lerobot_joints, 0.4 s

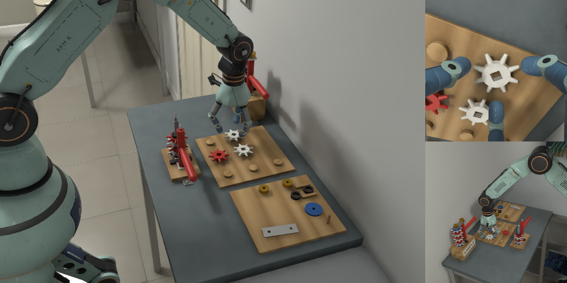R joints -11 36 93 -2 43 19, 516 105 49, 1 0 -100, 99 -11 1, 57, tips 0 -37 147, 32 18 147, -32 18 147. Torso joints 274. Base. Camera 172 -846 771, 23 76 -61, 96 -29 0
{"j1.pos": -11.1, "j2.pos": 35.6, "j3.pos": 93.0, "j4.pos": -2.0, "j5.pos": 43.1, "j6.pos": 18.6, "grip.pos": 40, "thumb_x.pos": 0.0, "thumb_y.pos": -36.7, "thumb_z.pos": 146.9, "index_x.pos": 32.0, "index_y.pos": 18.1, "index_z.pos": 146.8, "middle_x.pos": -31.7, "middle_y.pos": 18.5, "middle_z.pos": 146.7, "t1.pos": 273.7, "forward.pos": 0.0, "left.pos": 0.0, "turn_left.pos": 0.0}

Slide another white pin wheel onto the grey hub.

{"j1.pos": -10.9, "j2.pos": 37.9, "j3.pos": 93.1, "j4.pos": -2.1, "j5.pos": 40.7, "j6.pos": 18.5, "grip.pos": 40, "thumb_x.pos": 0.0, "thumb_y.pos": -36.8, "thumb_z.pos": 146.8, "index_x.pos": 32.1, "index_y.pos": 18.1, "index_z.pos": 146.7, "middle_x.pos": -31.7, "middle_y.pos": 18.5, "middle_z.pos": 146.7, "t1.pos": 273.6, "forward.pos": -0.1, "left.pos": 0.1, "turn_left.pos": 0.0}
